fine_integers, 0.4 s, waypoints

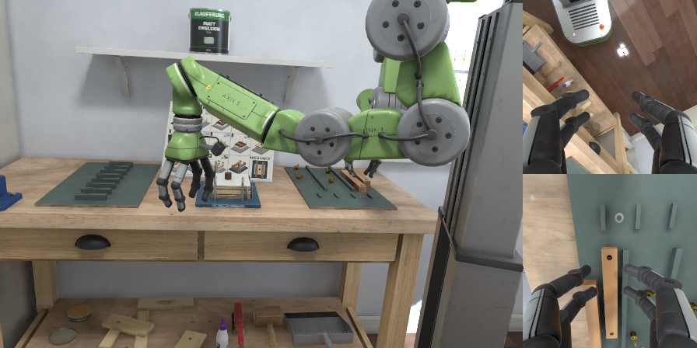R 143 -585 951, 1 1 -100, 92 39 1, 45, tips 18 -34 147, 18 28 146, -18 28 146, -18 -28 146. L 481 126 1024, 0 -1 -100, 25 97 -1, 60, tips 18 38 147, 18 -38 147, -18 -38 146, -18 38 146. Base. Camera 107 893 1323, 26 -93 -27, -96 -28 6
14293,-58518,95075,17396,26138,199,4546,1834,-3356,14653,1842,2790,14608,-1842,2761,14631,-1842,-2758,14619,48142,12561,102414,3931,31135,-97,5955,1836,3803,14671,1842,-3752,14664,-1842,-3797,14636,-1842,3779,14630,0,0,0

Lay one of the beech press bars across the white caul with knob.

14245,-58586,93939,17409,26151,18,4036,1834,-2861,14678,1842,2866,14717,-1842,2892,14697,-1842,-2892,14685,48200,12613,102377,3929,31134,-99,6003,1836,3798,14675,1842,-3768,14625,-1842,-3797,14596,-1842,3795,14608,2,-9,-4
